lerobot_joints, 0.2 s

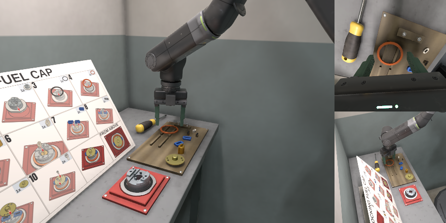R joints 7 58 63 0 59 50, 673 -137 38, 0 0 -100, -84 -55 0, 76. Torso joints 469. Base. Camera 295 455 344, 51 -78 -35, -83 -56 2
{"j1.pos": 6.6, "j2.pos": 58.0, "j3.pos": 63.0, "j4.pos": 0.0, "j5.pos": 58.6, "j6.pos": 50.1, "grip.pos": 69, "t1.pos": 468.7, "forward.pos": 0.0, "left.pos": 0.0, "turn_left.pos": 0.0}

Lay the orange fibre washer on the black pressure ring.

{"j1.pos": 6.6, "j2.pos": 58.7, "j3.pos": 63.1, "j4.pos": 0.0, "j5.pos": 57.8, "j6.pos": 50.4, "grip.pos": 69, "t1.pos": 468.6, "forward.pos": 0.0, "left.pos": 0.0, "turn_left.pos": 0.0}
